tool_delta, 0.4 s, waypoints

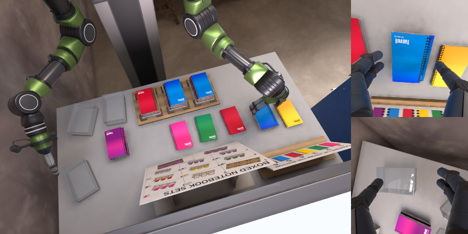R -508 720 154, -20 91 -37, -61 19 77, 102, tips 0 -60 146, 12 59 147, -12 59 146. L 355 824 399, 0 100 0, 97 0 25, 98, tips 0 58 145, 12 -57 146, -12 -57 147. Base. Camera 881, -5 91 40, 100 6 0

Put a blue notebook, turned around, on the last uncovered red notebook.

R500500500500500500501t500500500i500500500m500500500 L490498534500500500501t500500500i500500500m500500500 B500500500
